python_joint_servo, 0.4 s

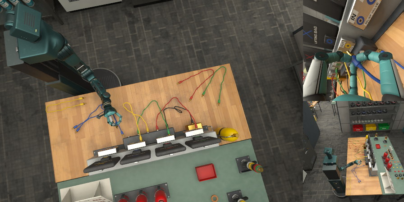R joints 64 2 100 50 22 132, 260 -514 183, 22 -94 -25, 7 27 -96, 15, tips 0 -14 134, 15 8 137, -15 8 137. Torso joints 639. Base. Camera 518 -568 1482, 3 14 -99, 98 -22 0
arm.servo_j([1.115, 0.026, 1.751, 0.874, 0.384, 2.302])
arm.gripper.move(0.015)
arm.move_thumb(0.000, -0.014, 0.134)
arm.move_index(0.015, 0.008, 0.137)
arm.move_middle(-0.015, 0.008, 0.137)
torso.move(0.639)
base.move(0.000, 0.000, 0.000)

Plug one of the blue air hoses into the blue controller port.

arm.servo_j([1.010, 0.259, 1.223, 0.966, 0.609, 2.198])
arm.gripper.move(0.000)
arm.move_thumb(0.000, -0.013, 0.134)
arm.move_index(-0.003, 0.004, 0.124)
arm.move_middle(0.003, 0.004, 0.125)
